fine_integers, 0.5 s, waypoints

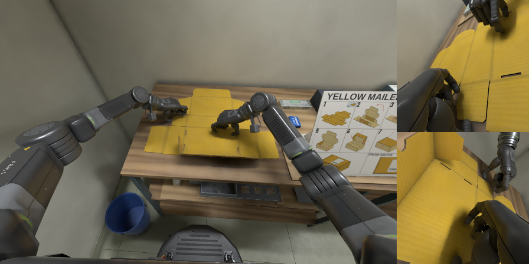R 524 -97 827, 3 3 -100, 20 98 4, 40, tips 14 9 112, 15 84 116, 6 44 75, -10 40 66, -21 39 60. L 610 120 824, 10 -17 -98, -46 86 -20, 32, tips 15 -14 108, 16 -78 107, 6 -44 74, -10 -40 66, -22 -39 60. Base. Head 2 50. Camera 75 3 1402, 62 2 -78, 3 -100 0
52427,-9673,82698,3160,31019,550,3953,1405,919,11218,1506,8367,11585,595,4378,7465,-1007,3998,6580,-2110,3937,5960,61018,11967,82363,-7528,29817,-3005,3177,1464,-1419,10755,1611,-7823,10740,621,-4368,7442,-995,-4033,6593,-2172,-3908,5956,0,0,0,296,8806

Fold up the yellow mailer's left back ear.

51997,-9730,80579,3207,31223,20,4866,1683,704,11325,1421,9737,11807,597,4379,7477,-1012,4007,6545,-2081,3935,5963,61060,10815,84775,-7522,29842,-3104,2935,1630,-1582,10681,1603,-7754,10732,621,-4343,7411,-998,-3991,6599,-2097,-3910,5963,4,-21,-6,300,8803
